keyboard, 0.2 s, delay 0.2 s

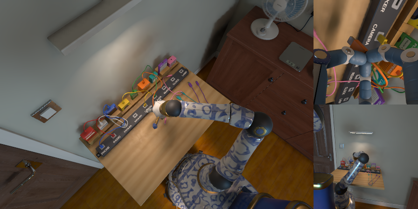R -7 947 366, -32 89 32, -55 -45 71, 1, tips 0 -7 131, 9 3 134, -7 3 134. Base. Camera 1052, 0 92 39, 100 0 0

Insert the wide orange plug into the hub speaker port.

> a39 f5 s3 i6 q2 j3 z7 thumb 0 1 -1 index -1 -1 -2 middle 1 -1 -2
